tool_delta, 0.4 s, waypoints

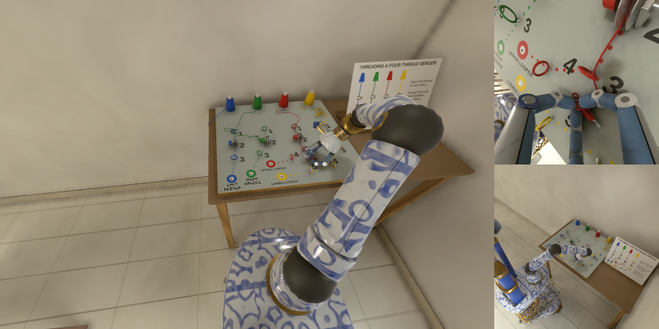R 265 581 492, -52 85 -6, 84 53 12, 9, tips 0 -12 132, 12 6 132, -12 6 132. Base. Head -6 51. Camera 1366, 0 78 62, 100 0 0

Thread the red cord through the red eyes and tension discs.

R500500501500500500497t500500499i498500499m502500499 B500500500 E501500
